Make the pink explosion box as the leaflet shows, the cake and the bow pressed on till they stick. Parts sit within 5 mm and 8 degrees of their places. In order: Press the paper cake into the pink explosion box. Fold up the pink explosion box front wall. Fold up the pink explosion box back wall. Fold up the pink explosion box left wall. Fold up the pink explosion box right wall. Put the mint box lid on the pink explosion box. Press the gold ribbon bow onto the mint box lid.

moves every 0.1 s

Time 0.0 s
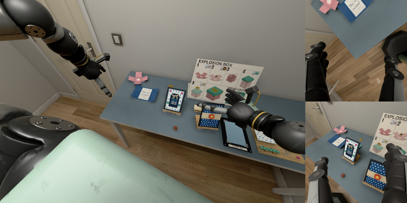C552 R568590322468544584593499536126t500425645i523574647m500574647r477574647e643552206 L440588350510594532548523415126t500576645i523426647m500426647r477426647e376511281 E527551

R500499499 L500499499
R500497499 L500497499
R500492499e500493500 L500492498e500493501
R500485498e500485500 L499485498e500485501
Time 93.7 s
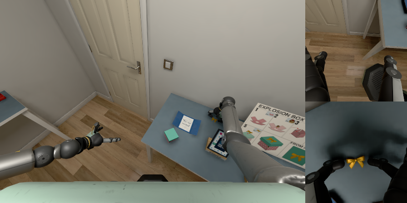C551 R631699366507600502572496430046t500467629i523602629m500531631r477603629e588616287 L432661319536571561586499450126t500576645i523397629m500426647r477400631e356566237 E500550

R500509499
R500505498
R500504497500501499500
hold
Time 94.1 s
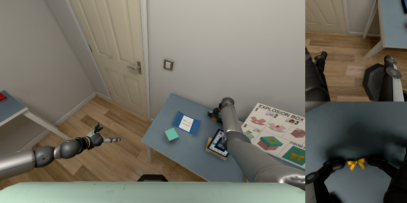C550 R631700367508600503571496430045t500468628i523602629m500531631r477603629e589615288 L432661319536571561586499450126t500576645i523397629m500426647r477400631e357566237 E500550

hold
R500502498t500505501m500496500
R500501497t500506501m500495500
R501500497m500495500
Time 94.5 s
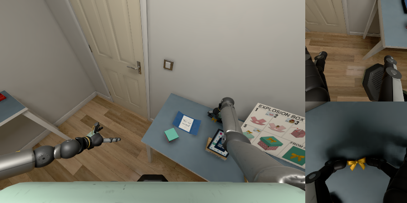C551 R631700366508600502571496430038t500471628i523602629m500528631r477603629e588615287 L432661319536571561586499450126t500576645i523397629m500426647r477400631e356566237 E500550

Rt500504501m500495500
Rt500503501m500495500
Rt500499500m500498499r500499501
Rt500500499i500496503m500497498r500495504
Ri500495504r500494505
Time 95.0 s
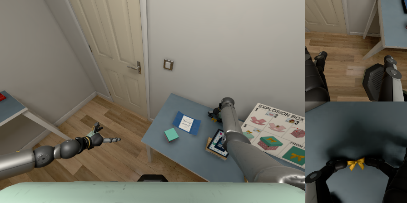C551 R631700366508600502571496430035t500472629i523602630m500525630r477601630e588616287 L432661319536571561586499450126t500576645i523397629m500426647r477400631e356566237 E500550

Rt500502499i500495504m500497499r500494505
Ri500496503r500494505
Ri500496503r500494505
Rt500503500i500496503r500494505
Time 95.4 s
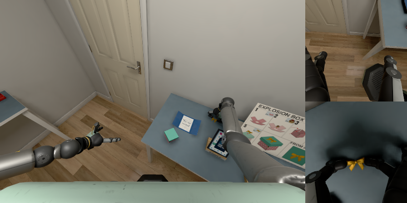C551 R631700366508600502571496430034t500472628i523596634m500524630r477597634e588616287 L432661319536571561586499450126t500576645i523397629m500426647r477399631e356566237 E500550

Ri500496503r500495503
Ri500496503r500498501
Ri500496503
R500500499i500496503m500498500
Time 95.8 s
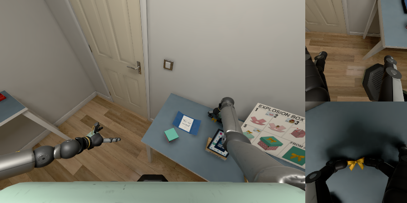C551 R631700366508600502571495430033t500472629i523591637m500524630r477595636e588615287 L432661319536571561586499450126t500576645i523397629m500426647r477399631e356566237 E500550

R500498499
R500496498501500501500
R500494499t500503499m500497499
R499490499501499500500
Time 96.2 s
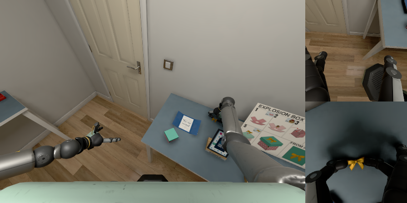C551 R631698366508600502571496430032t500474629i523589639m500524630r477591638e588616287 L432661319536571561586499450126t500576645i523397629m500426647r477399631e356566237 E500550

R495482498501497498500
R490474497501494496500
R479472494502490493500
R469474492503487491500
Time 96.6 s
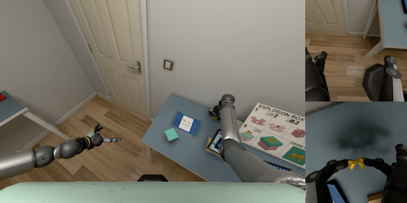C551 R626689365514599505577492437032t500474628i523589639m500523630r477590639e584623278 L432661319536571561586499450126t500576645i523397629m500426647r477399631e356566237 E500550

R462478489502486490500
R458481488501486490500
R456485487500485491500
R455488486499485492500
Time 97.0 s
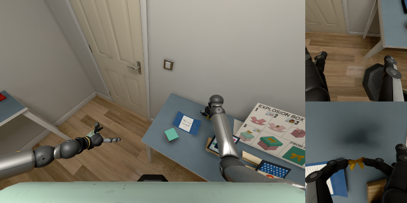C551 R608680360527596512587481455031t500474628i523589639m500523630r477590639e584631264 L432661319536571561586499450126t500576645i523397629m500426647r477399631e356566237 E500550

R453489484498484493500
R452490482497484495500
R453492482496484496500
R453493481496484497500
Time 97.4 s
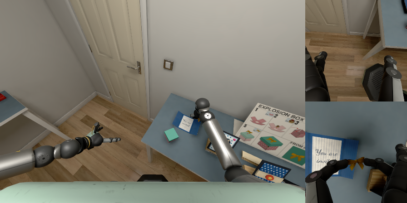C551 R587676353532593516593471478031t500474628i523589639m500523630r477590639e587632256 L432661319536571561586499450126t500576645i523397629m500426647r477399631e356566237 E500550

R453494480495484499500
R454496480495485501500e485506493
R454496480494484503500
R454497479494484504500m500497500
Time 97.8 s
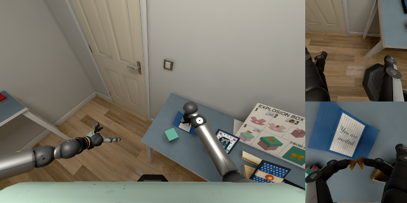C551 R566674344528595516596471504031t500474628i523589639m500523630r477590639e583634252 L432661319536571561586499450126t500576645i523397629m500426647r477399631e356566237 E500550

R457498479494484505500
R458499479494484506500t500502500
R461501479494485508500t500503500m500497499
R464502480495486509500
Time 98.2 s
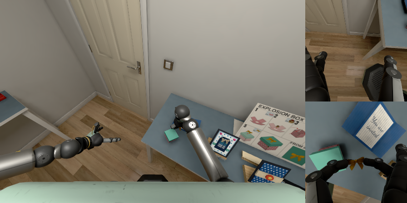C551 R547674335516598513594481529030t500475629i523589639m500522631r477590639e572638247 L432661319536571561586499450126t500576645i523397629m500426647r477399631e356566237 E500550

R469503481496488509500t500503499m500496499
R475503484496490508500
R482505488497492506500
R488506492498494505500
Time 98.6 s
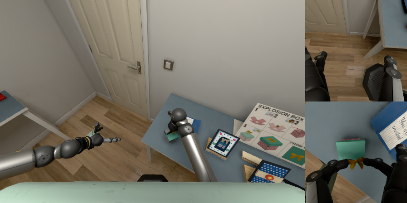C550 R535675328503600509589494544029t500475629i523589639m500522631r477590639e561639240 L433661319536571561586499450126t500576645i523397629m500426647r477399631e357567237 E500550

R494504495
hold
hold
hold
hold
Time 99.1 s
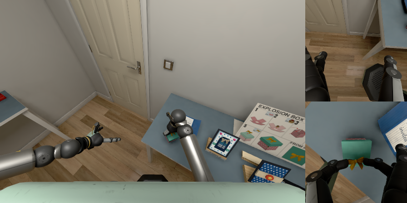C550 R533676327500600508588496547029t500475629i523589639m500522631r477590639e559639239 L433661319536571561586499450126t500576645i523397629m500426647r477399630e357567237 E500550

R502507499501499500500
R502514499
R502514499t500503499
R502510500
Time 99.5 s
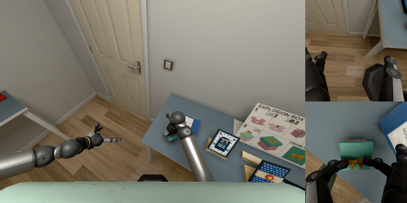C550 R533681327500600508588496548028t500475629i523589639m500522631r477590639e560639238 L433661319536571561586499450126t500576645i523397629m500426647r477399630e357566237 E500550

R501508499
R501507499
R501504499
hold
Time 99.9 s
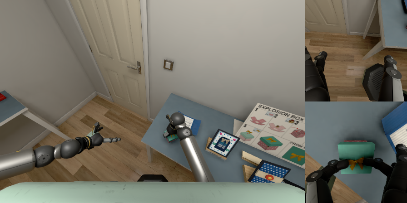C550 R533684327500600508588496547028t500476628i523589639m500522631r477590639e560639238 L433661320536571561586499450126t500576645i523397629m500426647r477399630e357567237 E500550

hold
hold
R501502499
R501504499
R501506499
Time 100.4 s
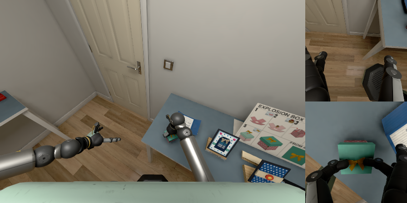C550 R533684327500600509588496547028t500476628i523589639m500522630r477590639e560639238 L433661320536571561586499450126t500576645i523397629m500426647r477399630e357567238 E500550

R501507499
R502508499
hold
hold
R501502499
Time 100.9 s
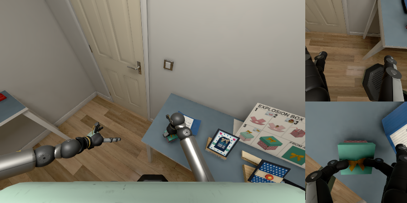C550 R533684328500600509588496547029t500476627i523589639m500522629r477590639e561639238 L433661320536571561586499450126t500576645i523397629m500426647r477398630e357567238 E500550

R501498498
R501495498
R501494499
R501495499
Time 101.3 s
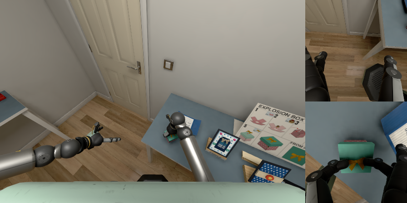C551 R533683327500600508588496547028t500476628i523589639m500522631r477590639e560639237 L433661319536571561586499450126t500576645i523397629m500426647r477398630e356566237 E500550

hold
hold
hold
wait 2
R501502499
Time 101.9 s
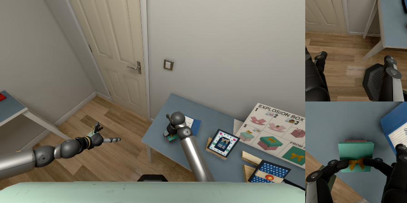C551 R533682327500600508588496547028t500476628i523589639m500522631r477590639e560639238 L433661319536571561586499450126t500576645i523397629m500426647r477398630e357566237 E500550

R501505499
R501504498
hold
R501500499
